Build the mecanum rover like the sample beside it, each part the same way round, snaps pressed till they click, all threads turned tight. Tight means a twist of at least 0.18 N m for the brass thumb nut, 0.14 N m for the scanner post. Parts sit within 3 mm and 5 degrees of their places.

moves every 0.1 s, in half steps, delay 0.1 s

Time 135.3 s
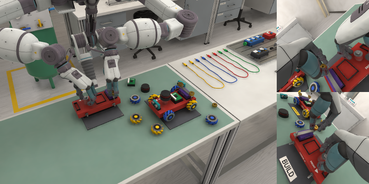C540 R433670448500600500586500448037t522529653i534587655m509587655e300594483 L464662452501600497474503597015t522466654i534433655m509428655e559615537

hold
Lt502484496i498509497
Lt501485497i498508497
R500506500 L500502500
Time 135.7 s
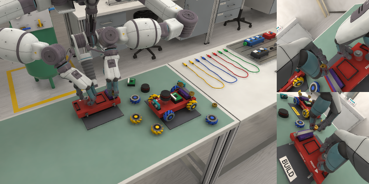C540 R433670448500600500586500448037t522529653i534587655m509587655e300594483 L464662452501600497474503597015t522466654i534434655m509427655e559615537

R500516500 L500506500t501485496
R500524500e504500496 L500510500
R500526500 L500508500
R498522500 L500504502500524500500t502485496
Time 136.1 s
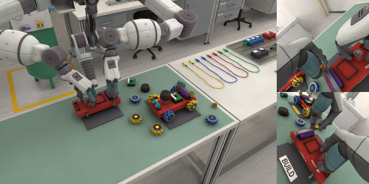C540 R433673448500600500586500449037t522528653i534586654m509586654e300594482 L464664452501600497474503597015t521466654i534434655m509427655e559616537

R498524500 L498504504500568500500t502483496i497508497m500509496e549472540
L498502502500592502500t502482495i497509496m500510495
L500502504502590502500i497510496m499511495e551458540
Rt500502500i500502500 L500504504502584502500m499510496
